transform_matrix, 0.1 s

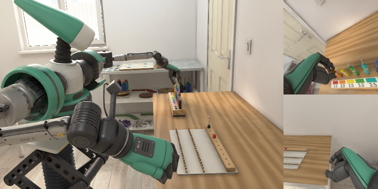R 512 -388 210, 2 60 -80, 100 -3 -1, 13, tips 15 27 124, 15 67 126, 6 44 74, -10 41 66, -21 39 60. L 416 733 126, 5 4 -100, -84 -53 -7, 4, tips 15 -38 124, 23 -57 125, 6 -56 124, -10 -43 56, -22 -41 51. Base. Camera 603 -880 522, -24 93 -28, 97 24 -5
right matrix: 0.029 0.999 0.015 0.512 0.797 -0.032 0.603 -0.388 0.603 -0.005 -0.798 0.210; gripper: 0.013; thumb: 0.015 0.027 0.124; index: 0.015 0.067 0.126; middle: 0.006 0.044 0.074; ring: -0.010 0.041 0.066; little: -0.021 0.039 0.060
left matrix: 0.534 -0.844 0.055 0.416 -0.846 -0.532 0.041 0.733 -0.005 -0.068 -0.998 0.126; gripper: 0.004; thumb: 0.015 -0.038 0.124; index: 0.023 -0.057 0.125; middle: 0.006 -0.056 0.124; ring: -0.010 -0.043 0.056; little: -0.022 -0.041 0.051
base: 0.000 0.000 0.000

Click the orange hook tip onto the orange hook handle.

right matrix: 0.029 0.999 0.015 0.512 0.798 -0.032 0.602 -0.388 0.602 -0.006 -0.799 0.210; index: 0.015 0.066 0.125
left matrix: 0.533 -0.844 0.049 0.415 -0.846 -0.532 0.039 0.734 -0.006 -0.062 -0.998 0.121; gripper: 0.005; thumb: 0.015 -0.036 0.124; index: 0.023 -0.058 0.125; middle: 0.006 -0.058 0.124; little: -0.021 -0.041 0.051
